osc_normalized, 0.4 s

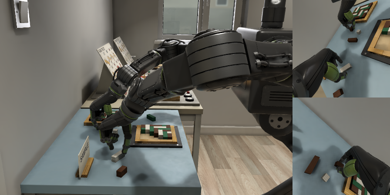R 592 -25 21, 0 -1 -100, 98 18 -1, 3, tips 15 33 124, 16 59 125, 6 44 72, -10 40 63, -21 39 57. L 484 175 38, -1 0 -100, -89 45 1, 20, tips 15 -23 124, 15 -71 125, 6 -44 74, -10 -40 66, -21 -39 60. Base. Camera 318 912 419, 10 -95 -28, -99 -11 1

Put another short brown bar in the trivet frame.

[-0.182, 0.047, 0.199, 0.011, -0.002, 0.348, 1.00, 0.000, 0.000, 0.000, 0.000, 0.000, 0.000, 0.000, 0.001, -0.017, 0.001, 0.003, -0.016, -0.003, 0.000, -0.014, 0.000, 0.000, 0.000, 0.000, 0.000, 0.000, 0.58, 0.000, 0.000, 0.000, 0.000, 0.000, 0.000, 0.000, 0.000, 0.000, 0.000, 0.000, 0.000, 0.000, 0.000, 0.000, 0.000, 0.000, 0.000]
